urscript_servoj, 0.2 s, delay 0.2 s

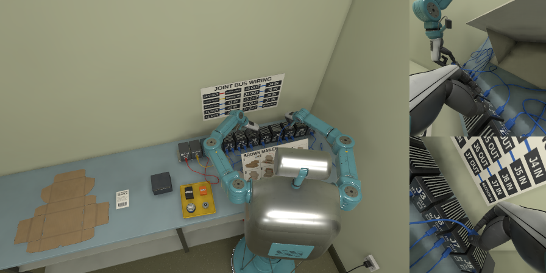R joints 93 16 -92 58 65 -55 19, 683 -110 191, 11 -22 -97, 89 46 0, 3, tips 17 34 124, 16 60 125, 6 45 63. L joints 87 32 -81 66 112 -66 -55, 573 141 180, 1 -2 -100, -15 99 -3, 15, tips 15 -26 124, 15 -68 126, 6 -44 74. Torso joints 352. Base. Camera -504 288 1492, 62 10 -78, 9 -99 -5
servoj([1.6294, 0.2787, -1.6120, 1.0201, 1.1350, -0.9555, 0.3304]) # right
rq_move(246) # right
set_thumb([0.017, 0.034, 0.124]) # right
set_index([0.016, 0.060, 0.125]) # right
set_middle([0.006, 0.045, 0.063]) # right
servoj([1.5099, 0.5653, -1.4212, 1.1490, 1.9566, -1.1474, -0.9670]) # left
rq_move(215) # left
set_thumb([0.015, -0.026, 0.124]) # left
set_index([0.015, -0.068, 0.126]) # left
set_middle([0.006, -0.044, 0.074]) # left
set_torso([0.352])
set_base([0.000, 0.000, 0.0000])

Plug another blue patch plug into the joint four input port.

servoj([1.6286, 0.2774, -1.6115, 1.0161, 1.1367, -0.9544, 0.3275]) # right
rq_move(255) # right
set_thumb([0.018, 0.050, 0.118]) # right
set_index([0.018, 0.045, 0.119]) # right
servoj([1.5098, 0.5630, -1.4215, 1.1452, 1.9567, -1.1482, -0.9682]) # left
rq_move(216) # left
set_base([0.007, -0.033, 0.1111])
